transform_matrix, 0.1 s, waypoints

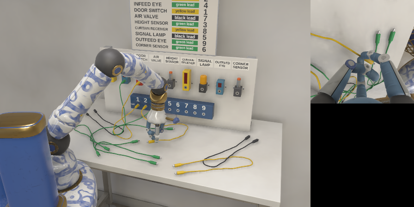R 324 -349 58, -6 8 -99, -55 83 10, 12, tips 0 27 100, 7 0 142, -7 -1 142. Base. Camera -887 -382 781, 91 2 -41, 1 -100 -2
matrix: -0.832 -0.551 -0.062 0.324 -0.555 0.828 0.084 -0.349 0.005 0.104 -0.995 0.058; gripper: 0.012; thumb: 0.000 0.027 0.100; index: 0.007 0.000 0.142; middle: -0.007 -0.001 0.142
base: 0.000 0.000 0.000

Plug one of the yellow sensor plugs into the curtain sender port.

matrix: -0.982 -0.186 -0.025 0.365 -0.188 0.977 0.099 -0.299 0.006 0.102 -0.995 0.096; thumb: 0.000 0.028 0.099; index: -0.006 -0.001 0.134; middle: 0.007 -0.002 0.134
